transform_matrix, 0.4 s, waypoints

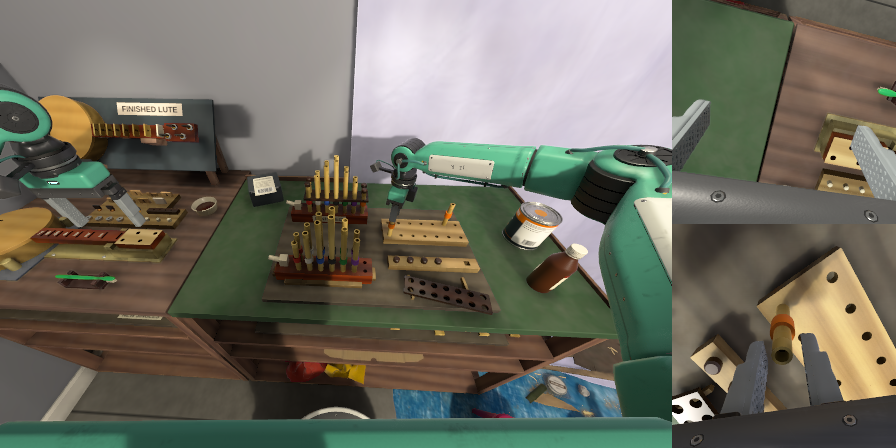R 683 -192 1029, 0 0 -100, 89 -47 0, 27. L 481 468 1200, 0 0 -100, 0 100 0, 110. Base. Camera 138 1 1521, 72 0 -70, -1 -100 0
right matrix: 0.465 0.885 -0.004 0.683 0.885 -0.465 -0.003 -0.192 -0.005 -0.002 -1.000 1.029; gripper: 0.027
left matrix: -1.000 0.000 -0.002 0.481 0.000 1.000 -0.001 0.468 0.002 -0.001 -1.000 1.200; gripper: 0.110
base: 0.000 0.000 0.000

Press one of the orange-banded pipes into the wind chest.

right matrix: 0.465 0.885 -0.002 0.683 0.885 -0.465 -0.004 -0.192 -0.004 -0.001 -1.000 1.025
left matrix: -1.000 0.000 -0.001 0.481 0.000 1.000 0.000 0.467 0.001 0.000 -1.000 1.201
base: 0.000 0.000 0.001
